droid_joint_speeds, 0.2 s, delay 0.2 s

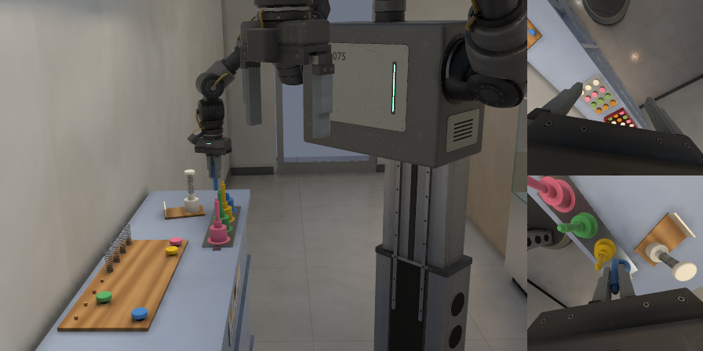R joints 70 126 -114 104 -48 2 -136, 22 -687 156, 0 0 -100, 38 -92 0, 13. L joints 137 15 -133 78 -75 50 142, 575 236 524, 0 0 -100, 0 100 0, 110. Torso joints 906. Base. Camera 1051 741 657, -63 -73 -28, -75 66 -3

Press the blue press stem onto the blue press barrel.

[0.11, -0.03, -0.28, -0.25, 0.16, 0.07, -0.14, 0.94, -0.01, 0.00, -0.01, -0.01, 0.00, 0.00, -0.01, 0.00, 0.000, 0.000, 0.000, 0.00]
